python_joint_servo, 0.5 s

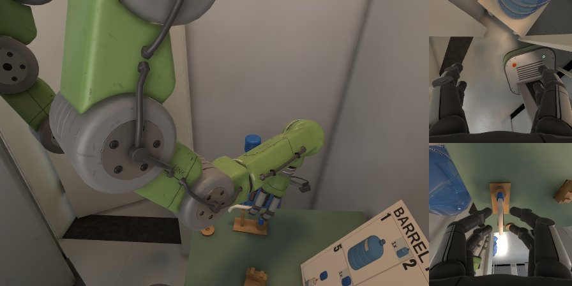R joints 6 -22 44 69 149 129 -83, 376 -163 94, -17 28 -95, -84 -54 0, 30, tips 18 -22 147, 18 24 147, -18 24 147, -18 -24 146. L joints 0 -29 33 69 155 87 -134, 330 198 -24, 0 0 -100, -32 -95 0, 126, tips 18 74 147, 18 -74 147, -18 -74 147, -18 74 147. Torso joints 834. Base. Camera -76 -430 636, 61 58 -54, 69 -73 -1
right.servo_j([0.103, -0.381, 0.767, 1.204, 2.604, 2.244, -1.441])
right.gripper.move(0.030)
right.move_thumb(0.018, -0.022, 0.147)
right.move_index(0.018, 0.024, 0.147)
right.move_middle(-0.018, 0.024, 0.147)
right.move_ring(-0.018, -0.024, 0.146)
left.servo_j([0.004, -0.510, 0.584, 1.210, 2.698, 1.527, -2.347])
left.gripper.move(0.126)
left.move_thumb(0.018, 0.074, 0.147)
left.move_index(0.018, -0.074, 0.147)
left.move_middle(-0.018, -0.074, 0.147)
left.move_ring(-0.018, 0.074, 0.147)
torso.move(0.834)
base.move(0.000, 0.000, 0.000)

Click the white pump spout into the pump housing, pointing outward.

right.servo_j([0.102, -0.340, 0.688, 1.174, 2.669, 2.133, -1.390])
right.gripper.move(0.023)
right.move_thumb(0.018, -0.021, 0.147)
right.move_index(0.018, 0.021, 0.147)
right.move_middle(-0.018, 0.021, 0.147)
right.move_ring(-0.018, -0.021, 0.147)
